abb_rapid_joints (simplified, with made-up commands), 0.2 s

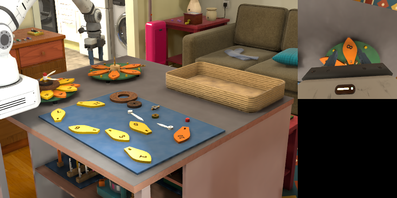R joints -17 54 81 0 45 -85, 669 191 67, 1 0 -100, 98 22 1, 64. Torso joints 546. Base. Camera -588 -1378 625, 67 65 -36, 69 -73 -2
MoveAbsJ [-17.5,53.7,80.6,-0.3,45.3,-85.1], v10, fine, tool0;
g_MoveTo 63.7;
Set_torso [546.0];
Set_base [0.0,0.0,0.0];

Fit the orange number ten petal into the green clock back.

MoveAbsJ [-14.3,49.9,86.9,-0.3,43.0,-84.1], v300, fine, tool0;
